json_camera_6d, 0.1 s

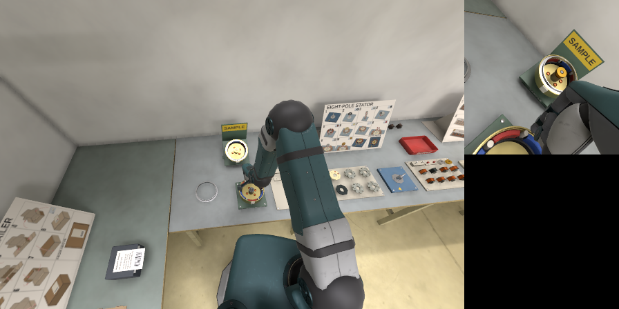R 73 123 963, 0 57 82, -23 -80 56, 0, tips 21 44 81, 18 48 125, 6 43 75. Base. Head 14 55. Camera 1758, 0 -57 -82
{"arm": {"position": [0.073, 0.123, 0.963], "rotation": [-0.973, 0.189, -0.134, -0.232, -0.799, 0.555], "gripper": 0.000, "thumb": [0.021, 0.044, 0.081], "index": [0.018, 0.048, 0.125], "middle": [0.006, 0.043, 0.075]}, "base": [0.000, 0.000, 0.000], "head": [0.244, 0.959]}

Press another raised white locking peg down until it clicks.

{"arm": {"position": [0.072, 0.131, 0.975], "rotation": [-0.971, 0.196, -0.139, -0.240, -0.797, 0.554], "gripper": 0.000, "thumb": [0.021, 0.044, 0.081], "index": [0.018, 0.048, 0.125], "middle": [0.006, 0.043, 0.075]}, "base": [0.000, 0.000, 0.000], "head": [0.243, 0.959]}
